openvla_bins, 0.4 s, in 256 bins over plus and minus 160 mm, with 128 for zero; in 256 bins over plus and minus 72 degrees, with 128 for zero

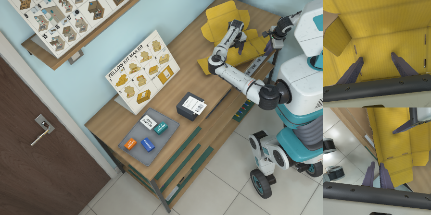R 619 -328 1686, -2 35 94, -2 -94 35, 15. L 445 -328 1798, 12 47 88, 93 -37 7, 91. Base. Camera 1400, -15 -54 -83

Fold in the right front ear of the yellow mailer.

155 123 131 100 141 180 1 128 128 128 128 128 128 182 128 128 128
